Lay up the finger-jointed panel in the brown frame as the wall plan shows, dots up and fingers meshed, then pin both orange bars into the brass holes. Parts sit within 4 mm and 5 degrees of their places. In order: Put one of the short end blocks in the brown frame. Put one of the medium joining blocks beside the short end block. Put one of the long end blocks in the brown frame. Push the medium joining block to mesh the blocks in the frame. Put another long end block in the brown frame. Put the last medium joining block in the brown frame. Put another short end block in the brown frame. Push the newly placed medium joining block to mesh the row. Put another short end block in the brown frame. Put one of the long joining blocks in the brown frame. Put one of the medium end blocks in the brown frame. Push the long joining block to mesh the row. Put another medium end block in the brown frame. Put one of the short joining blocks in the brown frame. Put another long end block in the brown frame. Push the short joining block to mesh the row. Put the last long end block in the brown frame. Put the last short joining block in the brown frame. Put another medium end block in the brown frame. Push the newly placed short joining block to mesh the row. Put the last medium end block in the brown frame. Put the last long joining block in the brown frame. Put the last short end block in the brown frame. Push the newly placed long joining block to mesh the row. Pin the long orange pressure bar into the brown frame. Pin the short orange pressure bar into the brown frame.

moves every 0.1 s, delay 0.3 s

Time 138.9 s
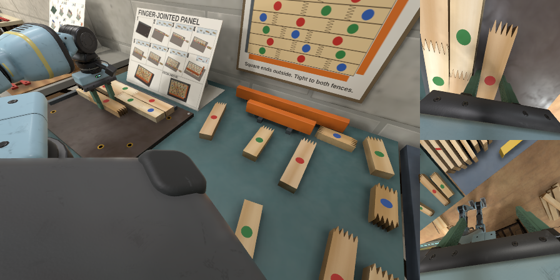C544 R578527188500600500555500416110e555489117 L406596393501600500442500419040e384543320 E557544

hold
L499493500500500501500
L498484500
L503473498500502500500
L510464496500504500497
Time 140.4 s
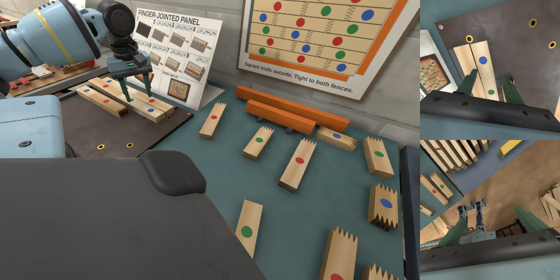C544 R578527188500600500555500416110e555489117 L450581377499600500409499459055e392539330 E557544

L565502477500521499500
L564503477499522500500
L564503477499522500500
L564503476499522500500
L563502477500521499500e558506521
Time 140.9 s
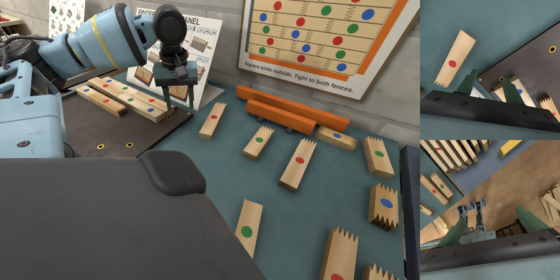C544 R578527188500600500555500416110e555489117 L484581365500600500400500498055e412544347 E557544

L563502477500521499500e560503516
L561502477500521499500
L558504478500520500500
L549507482500517500500
L538511486500513499500
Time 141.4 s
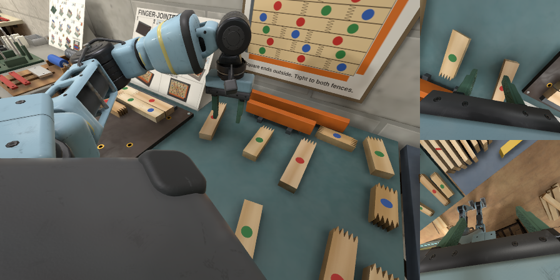C544 R578527188500600500555500416110e555489117 L518582353500600500408500538055e444547358 E557544

L525515491500508499500
L514518495500505499500
L506513498
hold
L500500500
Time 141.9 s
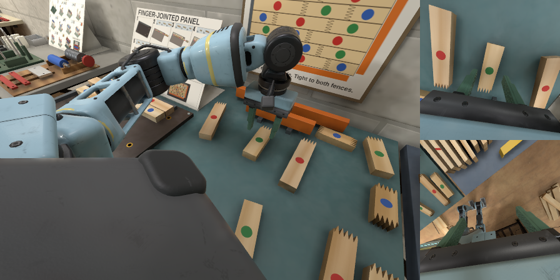C544 R578527188500600500555500416110e555489117 L536589347500600500418500557055e463551358 E557544

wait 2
L498504501
L496508502
L496514502
L498517501
L499516500
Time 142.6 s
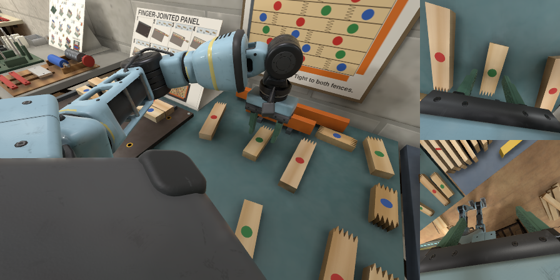C544 R578527188500600500555500416110e555489117 L536591347500600500418500557055e461552358 E557544

L500511500e499500500
L500506500
L500501500500499500500
hold
L500500500500500500477
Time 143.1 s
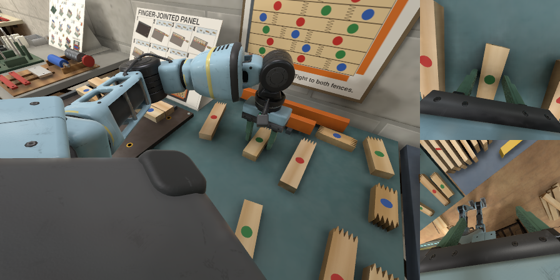C544 R578527188500600500555500416110e555489117 L535598347500600500418500557055e460554358 E557544

hold
hold
hold
hold
hold
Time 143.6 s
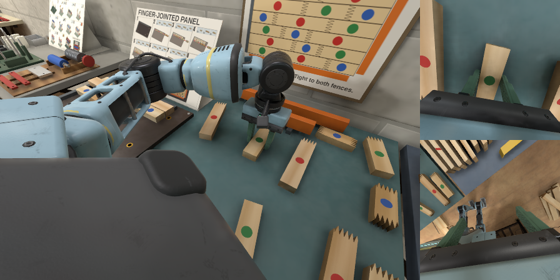C544 R578527188500600500555500416110e555489117 L535599347500600500418500557040e460554358 E557544

L500489500500500500504
L500476501
L497462501500498500500
L490456502500495500500
L476465506500489500500
L462480509500482500500
